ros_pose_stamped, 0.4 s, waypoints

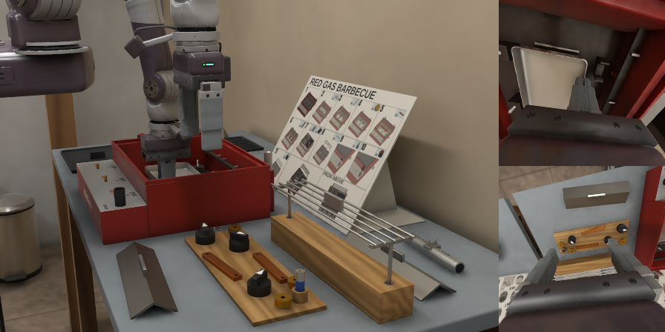R 238 -500 256, 0 0 -100, 0 100 0, 94. L 272 -147 59, -1 0 -100, -100 0 1, 2. Base. Camera -18 -1304 439, 37 89 -27, 92 -39 -2
right_pose: {position: {x: 0.2385, y: -0.5000, z: 0.2555}, orientation: {x: 0.000, y: -1.000, z: -0.001, w: 0.001}}
right_gripper: {position: 0.0940}
left_pose: {position: {x: 0.2723, y: -0.1468, z: 0.0594}, orientation: {x: 0.708, y: -0.706, z: -0.005, w: 0.002}}
left_gripper: {position: 0.0022}
base: {forward: 0.0000, left: 0.0000, turn_left: 0.000}

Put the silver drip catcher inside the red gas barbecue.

right_pose: {position: {x: 0.2386, y: -0.5000, z: 0.2554}, orientation: {x: 0.000, y: -1.000, z: -0.001, w: 0.001}}
left_pose: {position: {x: 0.2716, y: -0.1470, z: 0.0501}, orientation: {x: 0.708, y: -0.706, z: -0.005, w: 0.001}}
left_gripper: {position: 0.0000}
base: {forward: 0.0000, left: -0.0001, turn_left: 0.000}
